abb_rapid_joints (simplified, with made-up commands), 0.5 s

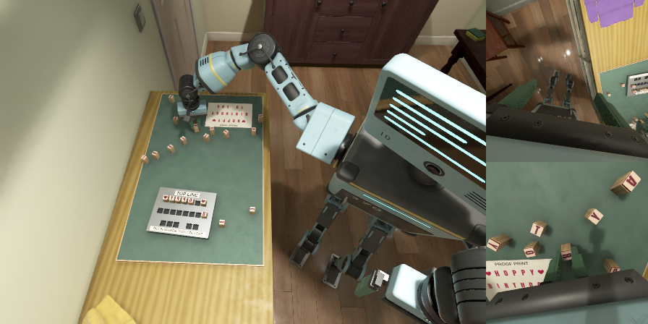R joints 78 128 -95 85 -61 59 -94, 61 -765 55, 1 -1 -100, 66 -75 1, 17. L joints 152 6 -80 66 -58 115 -109, 432 9 446, 0 0 -100, 0 -100 0, 110. Torso joints 427. Base. Camera 596 -184 949, -46 -29 -84, -54 84 0
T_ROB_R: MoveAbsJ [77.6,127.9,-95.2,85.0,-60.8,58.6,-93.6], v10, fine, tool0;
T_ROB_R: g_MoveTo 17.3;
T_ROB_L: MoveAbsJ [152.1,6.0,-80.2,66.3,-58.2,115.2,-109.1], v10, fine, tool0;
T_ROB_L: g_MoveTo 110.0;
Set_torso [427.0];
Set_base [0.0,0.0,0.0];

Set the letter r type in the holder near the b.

T_ROB_R: MoveAbsJ [67.5,131.7,-81.3,95.3,-59.4,60.7,-65.3], v200, fine, tool0;
T_ROB_R: g_MoveTo 0.3;
T_ROB_L: MoveAbsJ [152.3,5.9,-80.2,66.0,-58.2,115.3,-109.2], v10, fine, tool0;
Set_torso [426.0];
Set_base [-0.1,0.0,0.0];
